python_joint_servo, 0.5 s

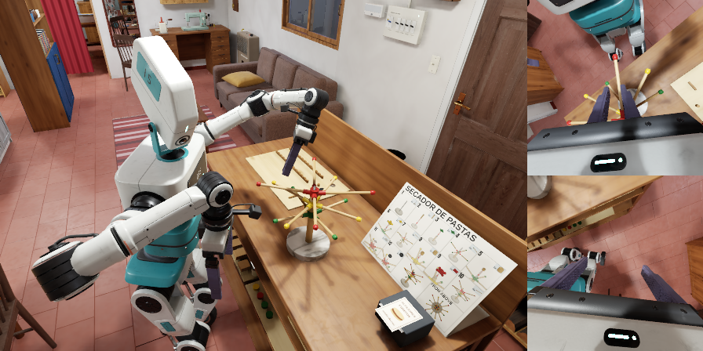R joints 0 116 31 122 -51 99 -137, 294 -327 290, 0 0 -100, 0 -100 0, 128. L joints 118 21 -91 66 135 -109 -126, 435 74 346, -31 -24 -92, -2 97 -25, 26. Torso joints 379. Base. Camera 449 -853 949, -8 82 -56, 99 11 1
right.servo_j([-0.006, 2.026, 0.548, 2.129, -0.894, 1.732, -2.397])
right.gripper.move(0.128)
left.servo_j([2.054, 0.367, -1.583, 1.147, 2.359, -1.896, -2.191])
left.gripper.move(0.026)
torso.move(0.379)
base.move(0.000, 0.000, 0.000)

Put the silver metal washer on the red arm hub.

left.servo_j([2.063, 0.355, -1.573, 1.121, 2.362, -1.918, -2.190])
